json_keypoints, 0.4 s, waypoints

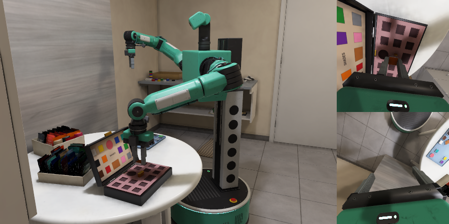R 467 -338 1107, 0 0 -100, 0 100 0, 110. L 555 617 818, 0 -1 -100, -78 63 0, 25. Base. Camera 666 1563 1258, -23 -94 -25, -97 24 -1
{"right": {"points": [467.6, -338.1, 1227.3, 467.4, -403.0, 1107.3, 467.4, -273.0, 1107.4]}, "left": {"points": [554.9, 617.7, 937.7, 537.4, 631.3, 817.6, 572.7, 602.9, 817.8]}, "base": [0.0, 0.0, 0.000]}

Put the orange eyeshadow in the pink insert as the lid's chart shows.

{"right": {"points": [468.0, -338.1, 1226.9, 467.9, -402.9, 1106.9, 467.9, -272.9, 1107.0]}, "left": {"points": [587.8, 667.3, 913.1, 572.5, 681.1, 793.1, 604.1, 654.3, 793.2]}}
